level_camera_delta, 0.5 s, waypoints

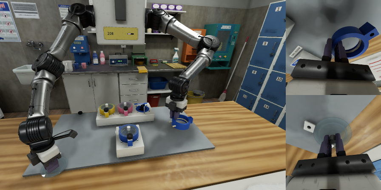R -343 469 350, 0 100 0, 83 0 -55, 14. L 176 392 591, 1 100 0, 75 -1 -66, 12. Base. Camera 504, 1 42 91, 100 -2 0

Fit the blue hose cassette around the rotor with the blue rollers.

R500500500500500500486 L450465562500570500488 B500500500
